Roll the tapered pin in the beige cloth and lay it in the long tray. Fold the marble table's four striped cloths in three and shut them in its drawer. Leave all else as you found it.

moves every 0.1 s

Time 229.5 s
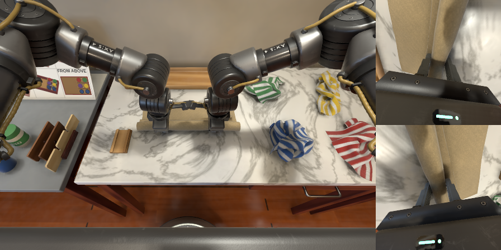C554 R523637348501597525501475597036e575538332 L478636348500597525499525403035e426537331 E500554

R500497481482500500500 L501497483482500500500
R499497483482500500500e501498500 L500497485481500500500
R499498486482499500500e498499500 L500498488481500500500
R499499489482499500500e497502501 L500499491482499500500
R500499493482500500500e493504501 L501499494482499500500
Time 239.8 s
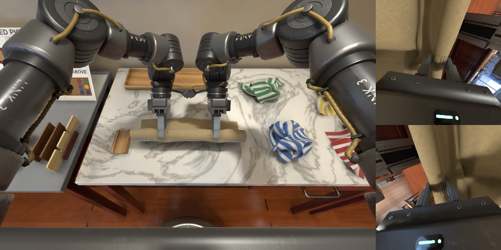C554 R523624329500574433501567574035e557538332 L478625330499573432500432427035e446538331 E500554

R500493497 L500493497
hold
hold
hold
hold
hold
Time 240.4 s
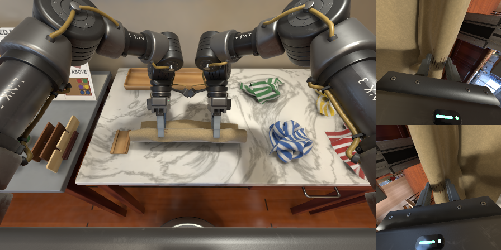C554 R523623329500573432501568573035e556537332 L478624329499573432500432427035e446537331 E500554

R500500505502500500500 L500499505502500500500
R500500511504500500500 L500500510504500500500
R500500514505501500500 L500500513505500500500
R500501514505501500500 L500500514505500500500
R500501514505500500500 L500500514505500500500
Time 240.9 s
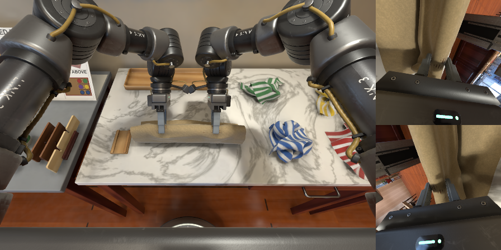C554 R523624334500577436501564577035e556536331 L478624334499577436500436423035e447536331 E500554

R500501515506500500500 L500500514505500500500
R500502514506500500500 L500501514505500500500
R500504513505501500500 L500503513505500499500
R501506512504501500500 L500506512504500499500
R501508511504500500500 L500508510504500500500
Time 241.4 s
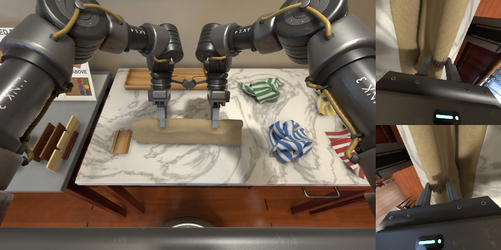C554 R523625341499583444501556583035e554536331 L478625342500582443500443418035e448536331 E500554

R500509510504500500500 L500509509
R500509508503500499500 L500508508503500500500
R500505505 L500505505
R500501502
R500499500501501500500
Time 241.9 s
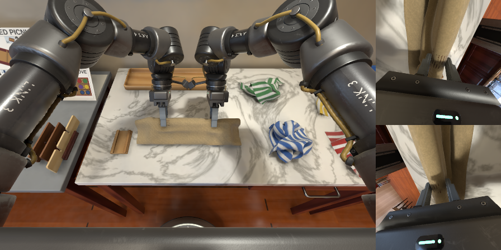C554 R523629345500585447500553585035e552538331 L478629345500585447500447415035e449538331 E500554

hold
hold
hold
hold
hold
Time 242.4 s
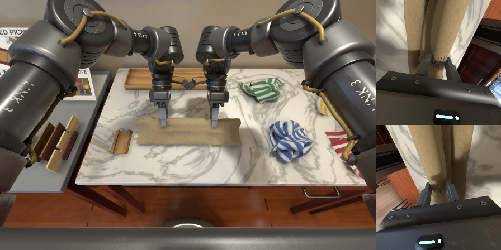C554 R523629345499585447501553585035e554538331 L478629345500585447500447415035e449538331 E500554

hold
L500500498
hold
R500500500 L499499499
hold
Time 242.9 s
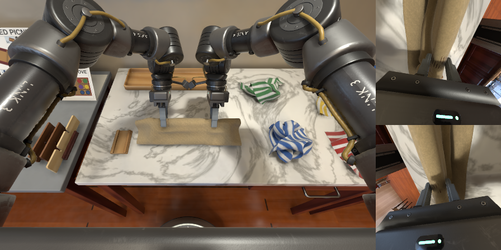C554 R523629345499585447501553585035e553538331 L478629345500585447500447415035e449538331 E500554

hold
hold
hold
hold
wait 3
R500502503501500499500 L500502503502501500500
